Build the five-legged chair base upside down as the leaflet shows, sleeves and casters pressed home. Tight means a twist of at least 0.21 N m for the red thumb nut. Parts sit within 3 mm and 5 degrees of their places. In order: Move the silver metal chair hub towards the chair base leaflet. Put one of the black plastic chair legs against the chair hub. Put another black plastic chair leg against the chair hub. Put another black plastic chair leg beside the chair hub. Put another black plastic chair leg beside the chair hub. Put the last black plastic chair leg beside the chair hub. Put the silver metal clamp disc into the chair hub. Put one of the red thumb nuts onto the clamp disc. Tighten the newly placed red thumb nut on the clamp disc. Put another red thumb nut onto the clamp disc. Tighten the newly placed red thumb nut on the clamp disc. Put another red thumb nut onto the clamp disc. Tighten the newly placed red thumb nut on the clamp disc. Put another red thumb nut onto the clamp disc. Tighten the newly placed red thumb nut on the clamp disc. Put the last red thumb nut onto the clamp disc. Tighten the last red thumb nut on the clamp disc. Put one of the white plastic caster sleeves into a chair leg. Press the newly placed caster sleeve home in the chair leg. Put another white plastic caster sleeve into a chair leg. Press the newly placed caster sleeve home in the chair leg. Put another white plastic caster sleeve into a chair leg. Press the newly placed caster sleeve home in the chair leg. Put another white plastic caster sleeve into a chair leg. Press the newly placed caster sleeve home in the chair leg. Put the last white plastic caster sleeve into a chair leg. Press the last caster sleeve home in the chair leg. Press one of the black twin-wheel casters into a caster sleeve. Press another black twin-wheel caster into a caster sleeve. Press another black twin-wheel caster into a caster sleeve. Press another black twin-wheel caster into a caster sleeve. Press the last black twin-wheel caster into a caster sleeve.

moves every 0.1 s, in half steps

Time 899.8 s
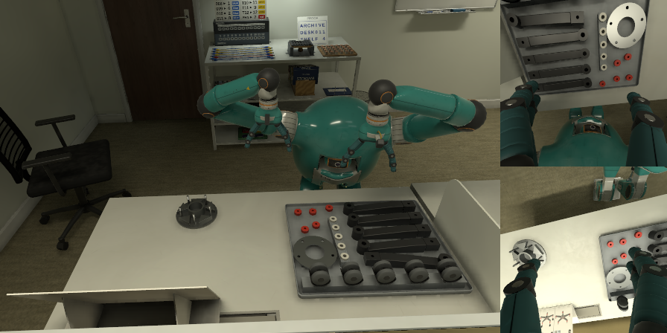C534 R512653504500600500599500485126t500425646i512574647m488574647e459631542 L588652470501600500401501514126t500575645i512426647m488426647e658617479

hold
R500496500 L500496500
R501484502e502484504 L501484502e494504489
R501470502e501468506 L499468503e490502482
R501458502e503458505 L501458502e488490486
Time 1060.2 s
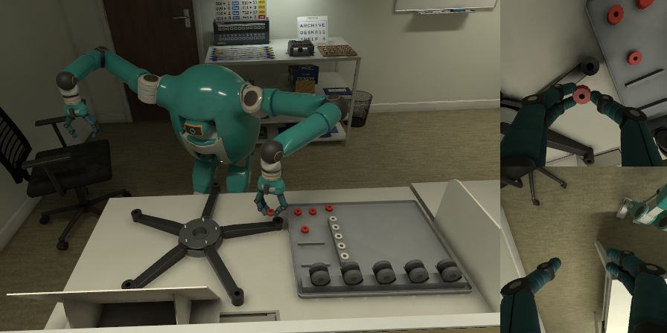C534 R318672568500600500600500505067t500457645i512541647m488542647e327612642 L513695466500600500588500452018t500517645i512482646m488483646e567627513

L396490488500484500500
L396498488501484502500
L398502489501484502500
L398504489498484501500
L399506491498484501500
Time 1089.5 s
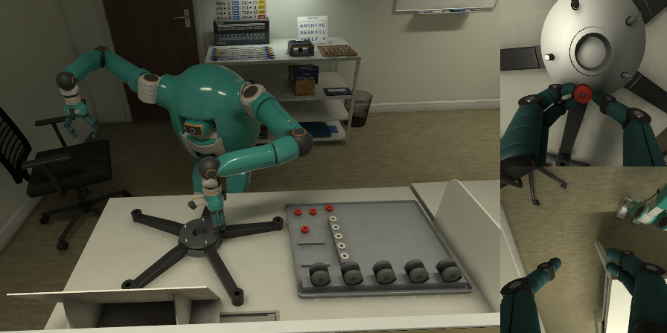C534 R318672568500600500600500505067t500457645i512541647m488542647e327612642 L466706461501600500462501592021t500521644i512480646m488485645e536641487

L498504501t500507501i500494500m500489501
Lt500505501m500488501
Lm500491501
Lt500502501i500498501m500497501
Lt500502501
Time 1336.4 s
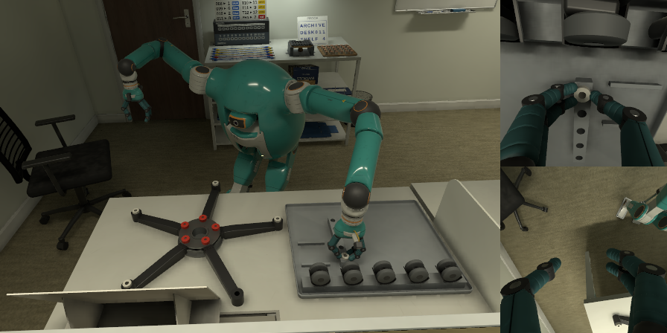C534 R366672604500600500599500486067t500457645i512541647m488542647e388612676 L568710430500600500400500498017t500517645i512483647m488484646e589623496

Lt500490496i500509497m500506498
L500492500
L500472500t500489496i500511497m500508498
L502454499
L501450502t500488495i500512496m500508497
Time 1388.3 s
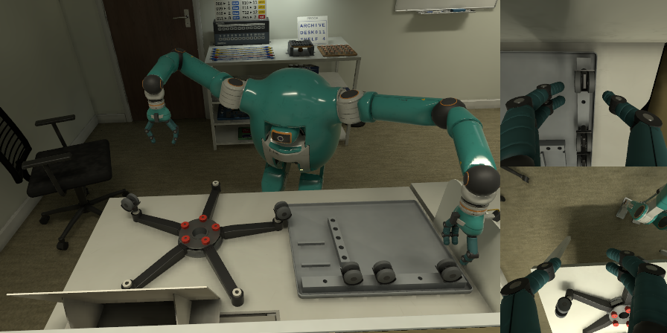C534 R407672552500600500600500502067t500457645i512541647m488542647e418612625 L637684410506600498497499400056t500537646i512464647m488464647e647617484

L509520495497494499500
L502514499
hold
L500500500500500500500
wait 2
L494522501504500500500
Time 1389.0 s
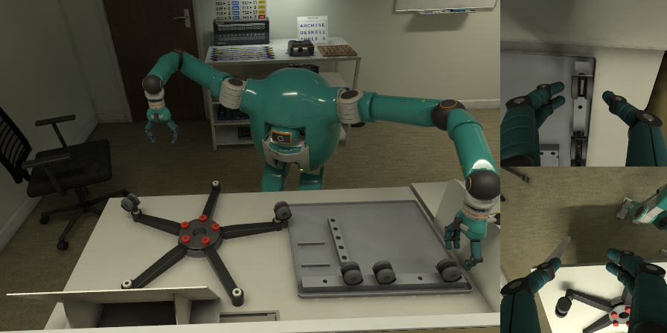C534 R407672552500600500600500502067t500457645i512541647m488542647e418612625 L639687409506600498502497400056t500537646i512464647m488464647e647618483

L489544501508500498500
L493550499
L500542500
L503532501
L501522502
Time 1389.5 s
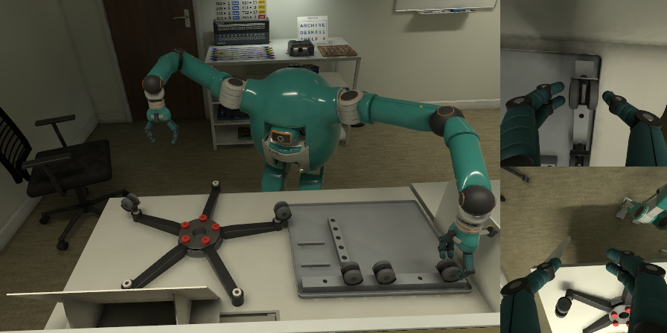C534 R407672552500600500600500502067t500457645i512541647m488542647e418612625 L638698409507600501502501400056t500537646i512464647m488464647e645622480

L500512500
L500504500
hold
hold
Lt500495500i500505500m500505500
hold
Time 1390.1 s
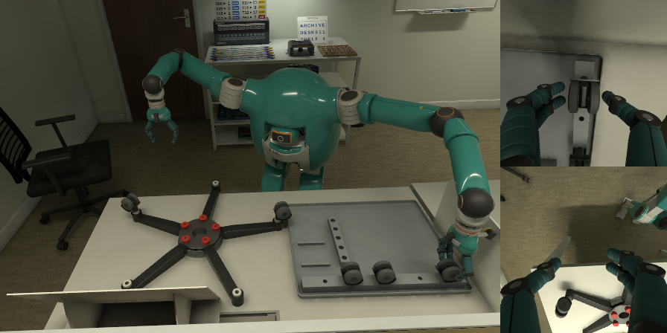C534 R407672552500600500600500502067t500457645i512541647m488542647e418612625 L638700409507600501502501400052t500535646i512466647m488466647e645623480

Lt500495500i500506500m500505500
Lt500495500i500506500m500505500
Lt500495500i500506500m500506500
Lt500495500i500506500m500506500
Lt500499500i500502500m500502500
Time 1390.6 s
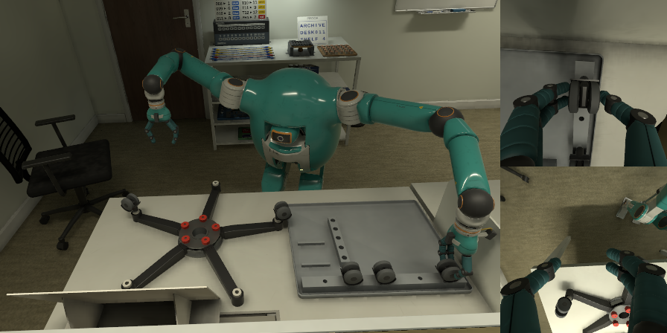C534 R407672552500600500600500502067t500457645i512541647m488542647e418612625 L638700409507600501502501400040t500530646i512472647m488472647e645623480

Lt500485496i500512497m500511497
Lt500470488i500523492m500522492
Lt500460479i500531487m500531487
Lt500462480
Lt500462480i500532486m500532487
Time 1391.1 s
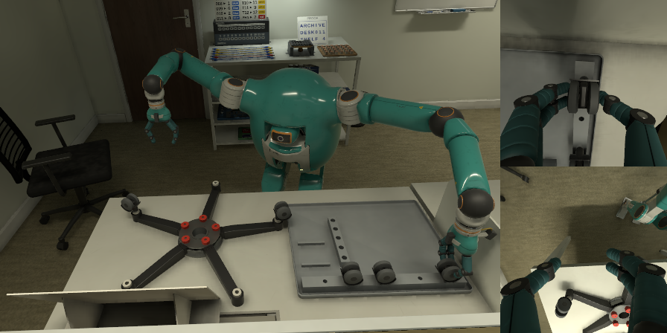C534 R407672552500600500600500502067t500457645i512541647m488542647e418612625 L638700409507600501502501400036t500527645i512474647m488473646e645623480

Lt500462481
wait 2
L497478499
L497456499
L497446499
L491446500500502500500
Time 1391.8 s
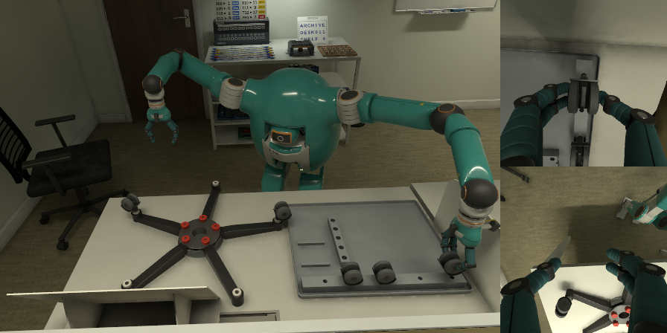C534 R407672552500600500600500502067t500457645i512541647m488542647e418612625 L638692409507600501502501400036t500527645i512474647m488473646e645620481

L463456499503510501500
L436470499503518501500
L421480497502522499500
L421486497501522502500e477488483
L437492498501518502500e480492484
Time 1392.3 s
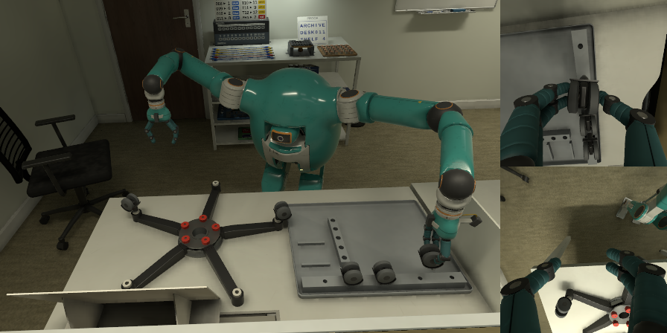C534 R407672552500600500600500502067t500457645i512541647m488542647e418612625 L619684408507600501485502401036t500527645i512474647m488473646e641618478

L462494498501510502500
L482498501
L496500500500502500500
hold
hold
hold
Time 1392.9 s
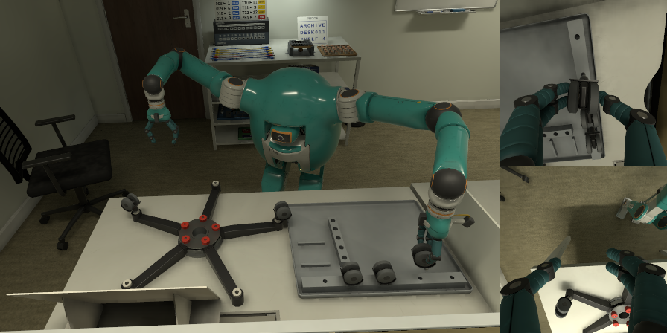C534 R407672552500600500600500502067t500457645i512541647m488542647e418612625 L616683408507600501481503402036t500527645i512474647m488473646e639618477

B500498501
B499494503
B498490506
B497487509
B497484511
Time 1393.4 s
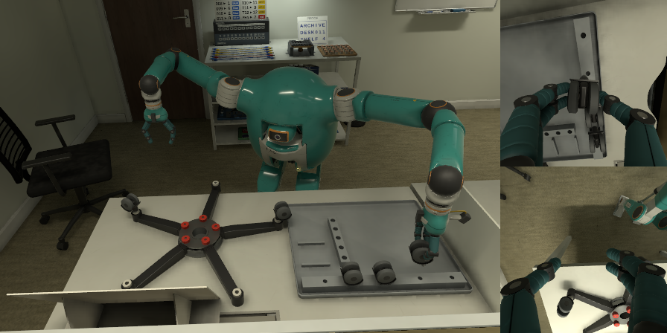C534 R403672551500600500600500504067t500457645i512541647m488542647e413612625 L616683412506600501483503401036t500527645i512474647m488473646e638618481

B496480512
B495476514
B495473517
B495471519
B494469520
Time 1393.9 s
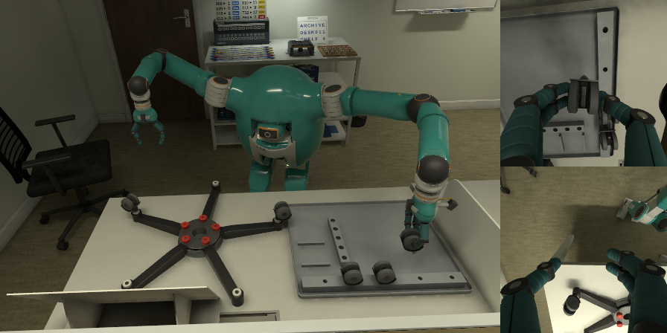C534 R393672550500600500599500510067t500457645i512541647m488542647e399612624 L613683424506600502490503401036t500527645i512474647m488473646e631618493

B494467521
B494465522
B493464523
B493463524
B493462524
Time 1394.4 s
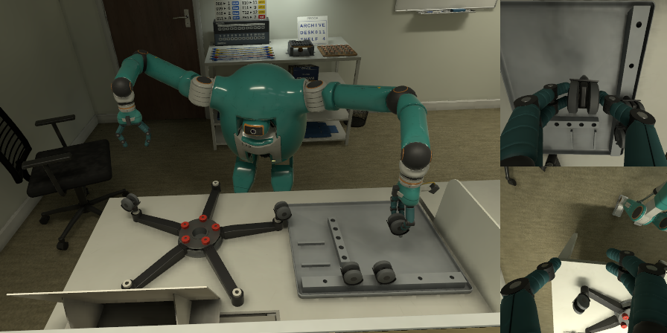C534 R380672547500600500598500518067t500457645i512541647m488542647e378612621 L609683439506600502497502400036t500527645i512474647m488473646e621618511

B493462524
B493463524
B493463524
B493464523
B494465521
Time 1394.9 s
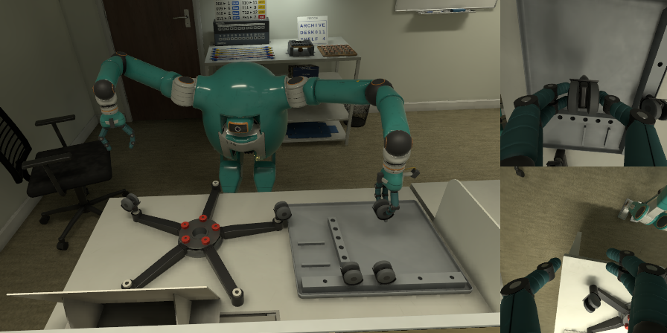C534 R363672542500600500596500528067t500457645i512541647m488542647e357612616 L603683458506600503507502400036t500527645i512474647m488473646e609618528

B494467520
B494469520
B495472518
B495475516
B496478514
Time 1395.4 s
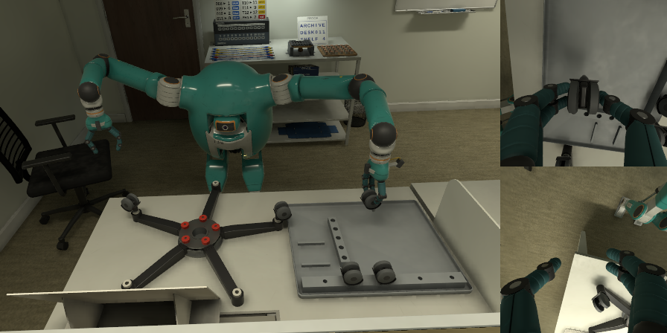C534 R352672537500600500594500534067t500457645i512541647m488542647e340612611 L597683470506600503514502401036t500527645i512474647m488473646e597618541

B496481513
B497484510
B498488508
B498492505
B499495503
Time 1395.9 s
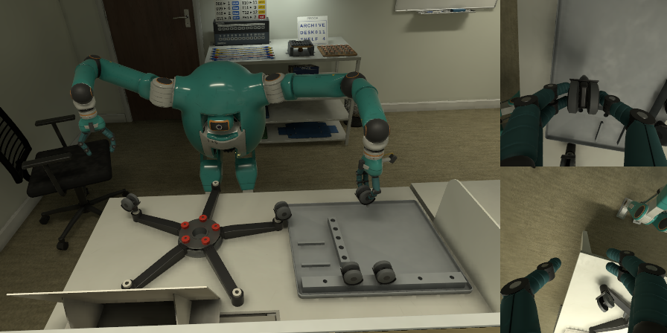C534 R348672535500600500593500537067t500457645i512541647m488542647e332612608 L594683475506600504517503402036t500527645i512474647m488473646e592618548

hold
hold
hold
hold
hold
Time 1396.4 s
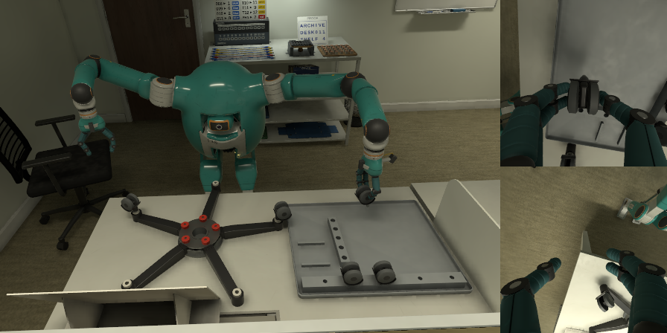C534 R348672535500600500593500537067t500457645i512541647m488542647e331612607 L594683475506600504518503402036t500527645i512474647m488473646e591618548

L477498508500508500500
L453500519501518502500
L432498526501528502500
L417498531501534502500
L412498534501534502500
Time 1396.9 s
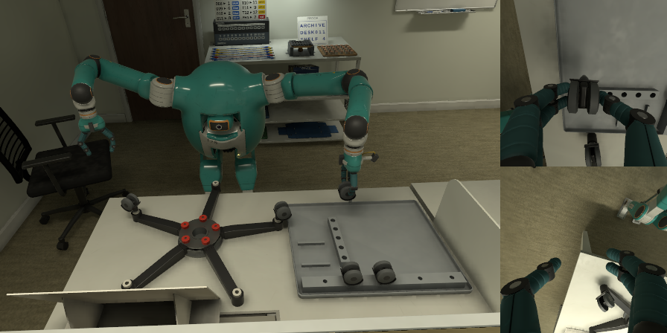C534 R347672535500600500593500537067t500457645i512541647m488542647e331612607 L577683482505600503495503400036t500527645i512474647m488473646e593616551

L407498535502536504500
L407500535502536504500
L410500535502536504500
L410498535501536502500e492490489
L409498534501536502500
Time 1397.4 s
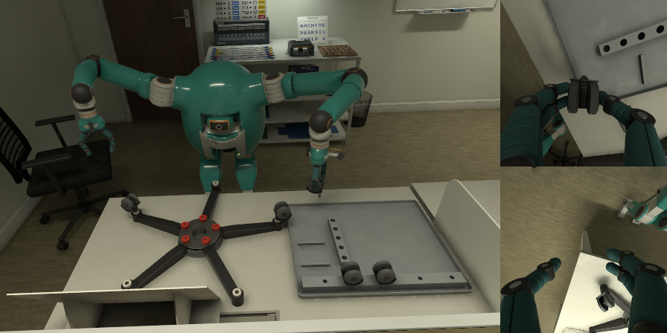C534 R347671535500600500593500537067t500457645i512541647m488542647e331612607 L552683491505600502461503408036t500527645i512474647m488473646e593615551

L409500534502536504500
L409500534502536504500
L407498535501536502500
L407498535501536502500
L410500535502536504500e469492460
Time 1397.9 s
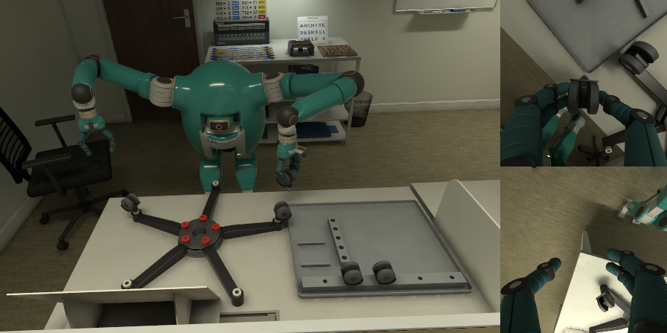C534 R347672535500600500593500537067t500457645i512541647m488542647e331612607 L527683501503600502432503427036t500527645i512474647m488473646e587615543

L410498535502536504500
L410498535501536502500t500463482i500533486
L409498534499534503500
L407500535499536503500
L409500534501536502500
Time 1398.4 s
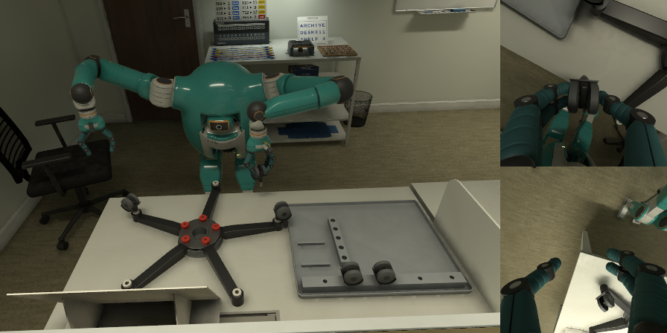C534 R347672535500600500593500537067t500457645i512541647m488542647e331612607 L501682511502600501411502455036t500527645i512474647m488473646e574614529

L409498534501536502500e428492448
L408498536501536502500
L408498536499536503500
L407500535499536503500
L407498535501536502500
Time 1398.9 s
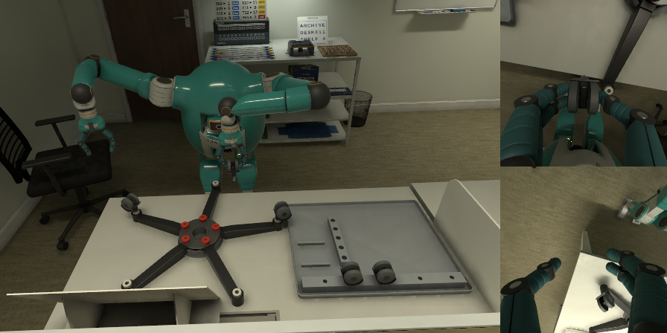C534 R347672535500600500593500537067t500457645i512541647m488542647e331612607 L476682520501600500401501488036t500527645i512474647m488473646e552613515

L412500534501534502500
L423504530499530503500e418500479
L435510524499526503500e432500487
L462516514500516500500
L487518505500506500500
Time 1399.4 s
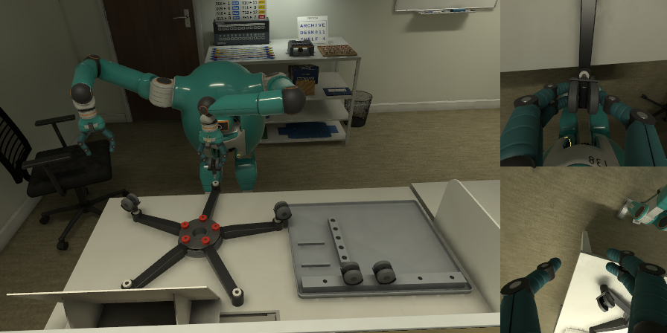C534 R347672535500600500593500537067t500457645i512541647m488542647e331612607 L459685527501600500401500510036t500527645i512474647m488473646e531614509

L498512501
hold
L500500500
hold
hold
R521504484t500508500i500492500m500492500
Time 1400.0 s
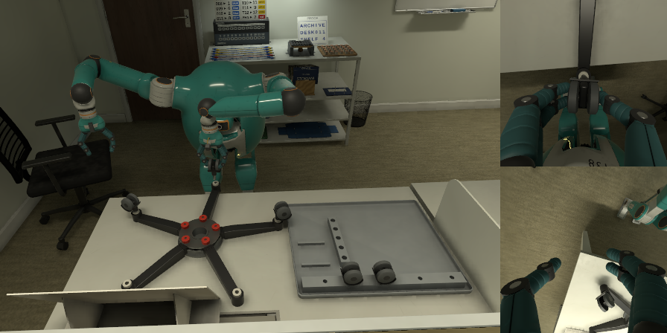C534 R348672534500600500593500537067t500457645i512541647m488541647e331612607 L459686527500600500401500510036t500527645i512474647m488473646e531615509

R545508469500502500500t500512500i500488500m500488500
R564510454500504500500t500512500i500488500m500488500
R576512443500504500500t500502500i500498500m500498500
R583514439500504500500t500509498i500492498m500493499
R583514439499504498500t500502500i500498500m500499500
